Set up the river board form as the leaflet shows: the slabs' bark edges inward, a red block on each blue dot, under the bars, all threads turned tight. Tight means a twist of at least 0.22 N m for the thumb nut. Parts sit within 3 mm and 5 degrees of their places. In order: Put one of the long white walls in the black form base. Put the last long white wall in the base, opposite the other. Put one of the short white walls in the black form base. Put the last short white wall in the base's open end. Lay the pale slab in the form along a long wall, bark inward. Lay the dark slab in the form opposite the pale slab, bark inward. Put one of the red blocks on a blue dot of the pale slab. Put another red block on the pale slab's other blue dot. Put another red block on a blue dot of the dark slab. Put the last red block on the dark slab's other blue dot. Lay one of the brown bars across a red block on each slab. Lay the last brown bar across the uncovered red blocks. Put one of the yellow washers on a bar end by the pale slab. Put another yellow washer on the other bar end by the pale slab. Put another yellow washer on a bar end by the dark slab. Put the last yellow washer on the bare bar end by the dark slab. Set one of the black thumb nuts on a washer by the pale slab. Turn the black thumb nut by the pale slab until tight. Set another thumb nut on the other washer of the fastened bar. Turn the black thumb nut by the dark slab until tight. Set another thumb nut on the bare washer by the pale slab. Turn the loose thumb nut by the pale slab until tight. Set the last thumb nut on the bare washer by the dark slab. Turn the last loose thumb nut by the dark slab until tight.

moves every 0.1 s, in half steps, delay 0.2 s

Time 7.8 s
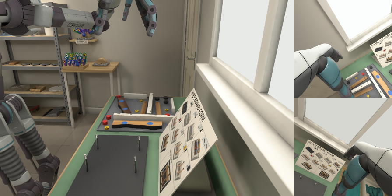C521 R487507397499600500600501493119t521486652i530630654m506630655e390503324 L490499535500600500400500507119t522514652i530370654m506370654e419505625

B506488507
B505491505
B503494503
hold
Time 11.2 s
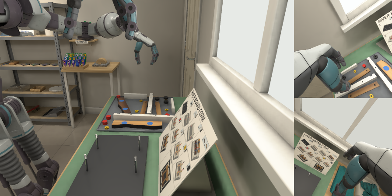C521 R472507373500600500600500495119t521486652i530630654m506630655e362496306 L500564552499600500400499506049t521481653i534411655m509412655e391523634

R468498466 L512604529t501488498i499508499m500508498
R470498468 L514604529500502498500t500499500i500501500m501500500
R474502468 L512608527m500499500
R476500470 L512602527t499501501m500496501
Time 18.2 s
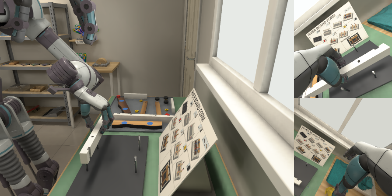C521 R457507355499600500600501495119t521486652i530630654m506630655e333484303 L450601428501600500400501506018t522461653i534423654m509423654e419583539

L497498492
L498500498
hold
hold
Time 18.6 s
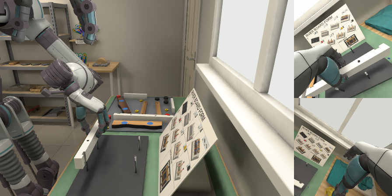C521 R457506355500600500600500495119t521486652i530630654m506630655e333484303 L449601425501600499400501506018t522461653i534423654m509423654e419583536

hold
L492504501
L482508503
L478512504502502498500
L482510505
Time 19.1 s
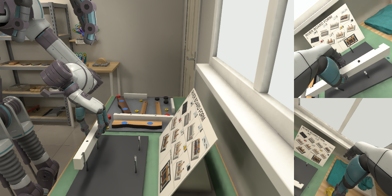C521 R457507355499600500600501495119t521486652i530630654m506630655e333484303 L446603425501600499400501506018t522461653i534423654m509423654e418584537

L488510503
L496508502
L500506500
L500506500
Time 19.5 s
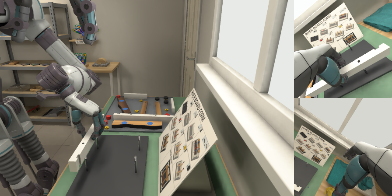C521 R457506355500600500600500495119t521486652i530630654m506630655e333484303 L444605425502600500400502507018t522461653i534423654m509423654e416585538

L500508502
L502508502
L502506502
L500506500
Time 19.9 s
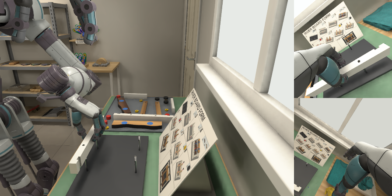C521 R457506355500600500600500495119t521486652i530630654m506630655e333484303 L444607426502600500400502507018t522461653i534423654m509423654e416586538

hold
hold
hold
L500512500e500500504
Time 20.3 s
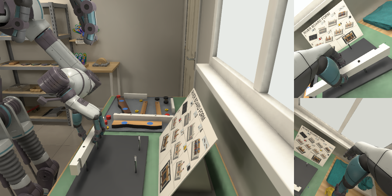C521 R457507355500600500600500495119t521486652i530630654m506630655e333484303 L444608426502600500400502507018t522461653i534423654m509423654e415586538

L500528500e495502508
L500538500e491506509
L500536500e489508509
L500536500e487508509
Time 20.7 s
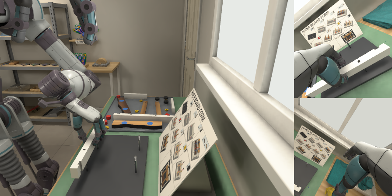C521 R457506355500600500600500495119t521486652i530630654m506630655e333484303 L445613426502600500400502507018t522461653i534423654m509423654e414586540

L500534500e489506507
L500534500e489506507
L500534500e489508507
L500524500e492506505
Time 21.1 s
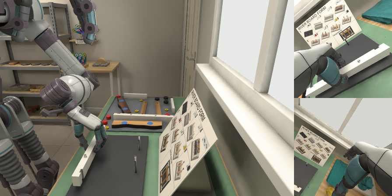C521 R457506355500600500600500495119t521486652i530630654m506630655e333484303 L444621425502600500400502507018t522461653i534423654m509423654e412588541

L500514502e496502504
Le500500504
hold
hold
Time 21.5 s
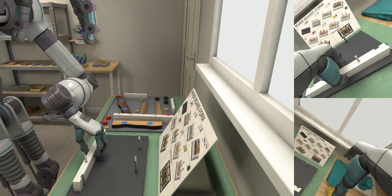C521 R457506355500600500600500495119t521486652i530630654m506630655e333484303 L445624426502600500400502507018t522461653i534423654m509423654e411589542

L500500500t502486496i499507498m499507497
Lt501500500i500501500m500501500
Lt500501500i500499500m500499500
hold
Lt500500499i500499500m500499500
Li500499500m500499500
Lt500504500i500495500m500495500
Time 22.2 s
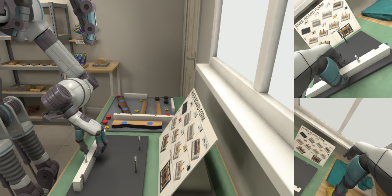C521 R457507355500600500600501495119t521486652i530630654m506630655e333484303 L444624426502600500400502507023t522464653i534421655m509421655e411589542

Lt500506501i500493500m500493500
Li500495500m500495500
Lt500502500
hold
hold
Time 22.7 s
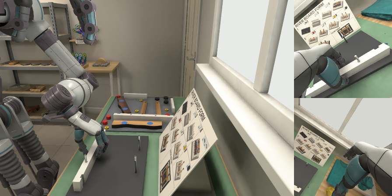C521 R457506355500600500600500495119t521486652i530630654m506630655e333484303 L444624426502600500400502507034t522469653i534415655m509415655e411589542

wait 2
L500478500
L502454502t500501500i500499500m500499500
L513438519500510500500e527476522
L521436540500520502500e534464553
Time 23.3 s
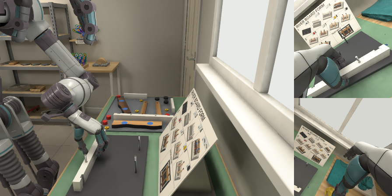C521 R457506355500600500600500495119t521486652i530630654m506630655e333484303 L445620426502600500400502507034t522469653i534414655m509414655e412588541

L534438561500530502500e536454585
L539450573500536502500e531446604
L545468577500538500500e522442618
L543486577500540500500e510442619
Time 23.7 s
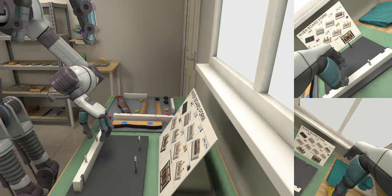C521 R457507355500600501600500495119t521486652i530630654m506630655e333484303 L451607437501600500404501526036t522470653i534414655m509414655e419579557

L543500577500540502500e500442618
L543502577498540502500e494438614
L543504577498540502500e490432608
L542506579498540502500
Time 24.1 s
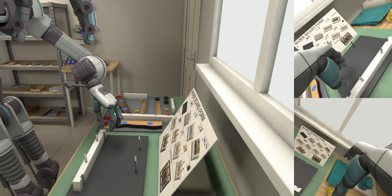C521 R457506355500600500600500495119t521486652i530630654m506630655e333484303 L459606453501600500415501553036t522470653i534414655m509414655e420566581

L544508579498540502500
L543510577498538502500
L543510577500538502500
L543512577500540502500
